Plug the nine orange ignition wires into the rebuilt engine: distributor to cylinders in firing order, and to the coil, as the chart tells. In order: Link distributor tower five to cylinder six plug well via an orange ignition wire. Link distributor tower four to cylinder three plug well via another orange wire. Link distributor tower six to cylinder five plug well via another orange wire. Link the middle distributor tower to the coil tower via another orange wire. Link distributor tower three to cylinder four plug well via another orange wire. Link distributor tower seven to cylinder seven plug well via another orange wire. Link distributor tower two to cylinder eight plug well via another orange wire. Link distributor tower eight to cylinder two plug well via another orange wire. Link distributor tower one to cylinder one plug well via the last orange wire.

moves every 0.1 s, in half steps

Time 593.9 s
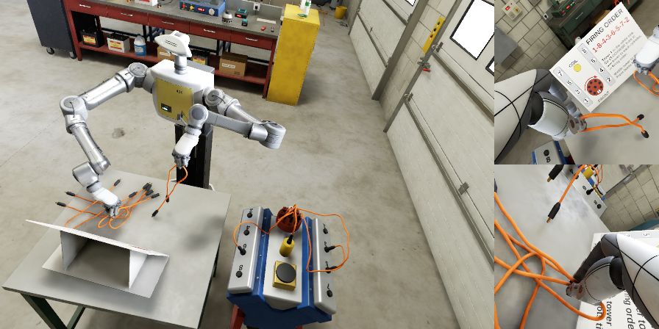C542 R383789457497597476596497474000t517542635i518554635m507548568r488546561e321711547 L457716477500600500537500593000t518456634i518445636m507452568r489453561e551692518

R533508514t505537481 L481444484t504464481
R526512514t504535481 L483444484t504464481
R521512511t504535481 L483444484t504464481
R515516509t505535481 L481446484t504464481
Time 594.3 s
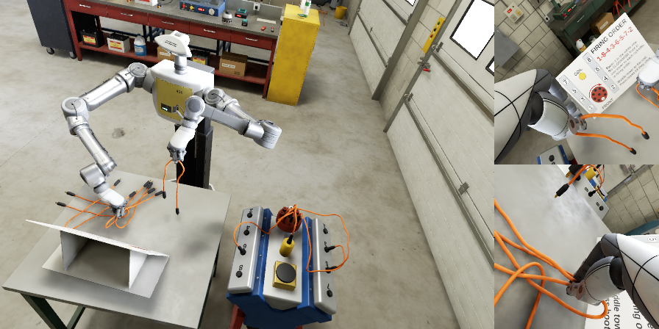C542 R388791459497597476596497474000t517543634i518554635m507548568r488546561e322712546 L453705473500600500537499593000t518456634i518445636m507452568r489453561e545688513

R508516506t505536481 L484450486498498501500t504464481
R501516504t505536481 L487458489t504464481
R501512504t505536481 L490468492t504464481
R501506504t505536481 L493478496t504464481
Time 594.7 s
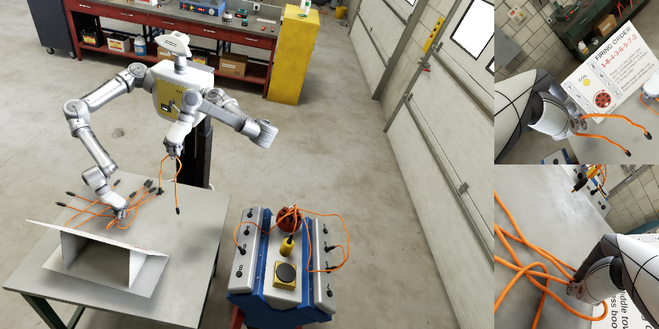C542 R389795459497597476596497474000t517543634i518554635m507548568r488546561e324714546 L451697470500600500537500593000t518456634i518445636m507452568r489453561e540685509

R501502504t505536481 L496486499t504464481
Rt505536481 L499492502t504464481
Rt505536481 Lt504464481
Rt505536481 Lt504464481
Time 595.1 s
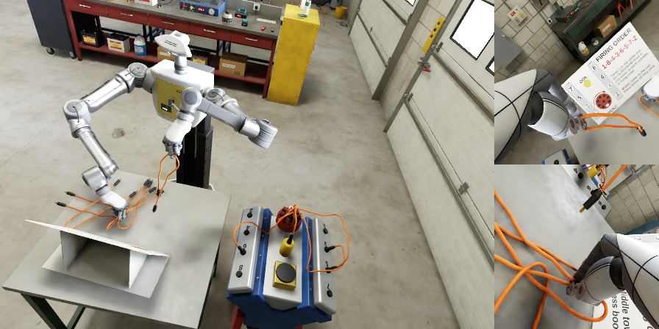C542 R389795459497597476596497474000t517543634i518554635m507548568r488546561e324715546 L451696470500600500537500593000t518456634i518445636m507452568r489453561e539685509

Rt505536481 Lt504464481
Rt505536482 Lt504464481
Rt503530486i506471484m500500501r501500501 Lt504464481
Rt500509495i501495497m500499506r501498505 Lt504464481
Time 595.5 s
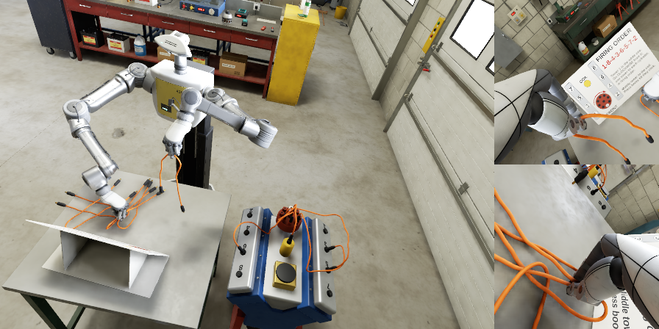C542 R389795459497597476596497474000t517543634i518554635m507548568r489546561e324715546 L451696470500600500537500593000t518456634i518445636m507452568r489453561e539685509

R499498504t497486500i499516500r501498508 Lt504464481
Rt497480500i498523500m500498509r500500507 Lt504464481
Rt496479500i498525499m500498505r500499506 Lt504464481
Rt498489500i499514500m500499504 Lt504464481
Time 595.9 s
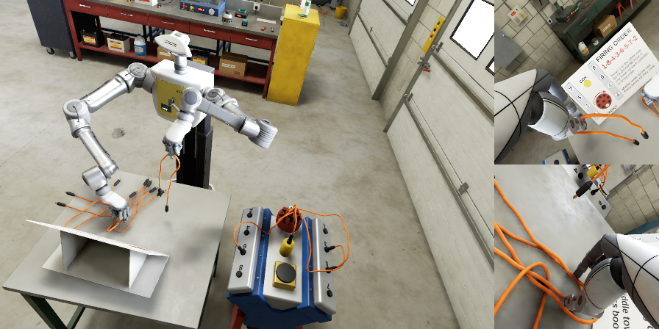C542 R389795459497597476596497474022t514524634i516578635m507546577r489544570e324715546 L451696470500600500537500593000t518456634i518445636m507452568r489453561e539685509

Rt500497500i500503500m500500502 Lt504464481
Ri500498501m500501503 Lt504464481
Rm500501502 Lt504464481
Rt500501500 Lt504464481
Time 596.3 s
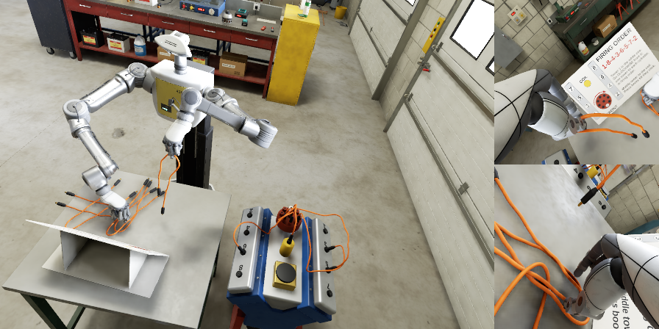C542 R389795459497597476596497474023t514523634i516578635m507546580r489543571e324715546 L451696470500600500537500593000t518456634i518445636m507452568r489453561e539685509

Lt504464481
Lt504464481
Lt504464481
Lt504464481
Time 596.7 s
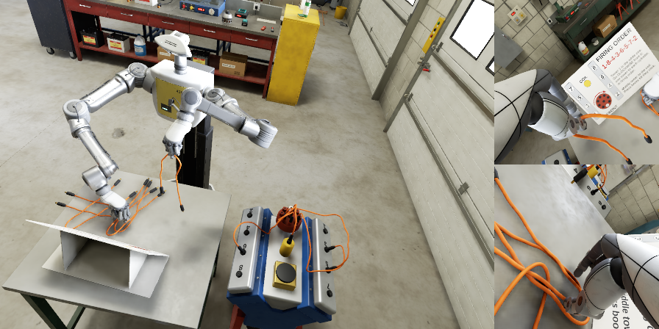C542 R389795459497597476596497474023t514524634i516578636m507547580r489543571e324715546 L451696470500600500537500593000t518456634i518445636m507452568r489453561e539685509

R499494504 Lt504464481
R500488506 Lt504464481
R500480508e496484501 Lt504464481
R500472508 Lt504464481
